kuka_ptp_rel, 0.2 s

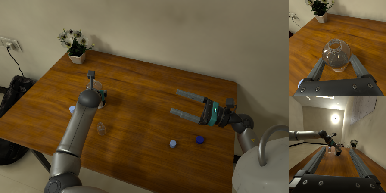R joints 40 -11 -31 79 -89 54 -60, 424 265 914, 0 99 12, 100 0 0, 80. L joints -8 76 19 86 -124 53 25, 451 611 808, 67 36 -65, 47 -88 -1, 67. Torso joints 44. Camera -63 228 1458, 64 20 -74, 32 -95 1

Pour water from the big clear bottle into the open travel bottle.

L: PTP_REL {A1 -1.87, A2 1.23, A3 0.33, A4 -0.01, A5 0.79, A6 -1.18, A7 0.98}
L: GRIP(61.8)
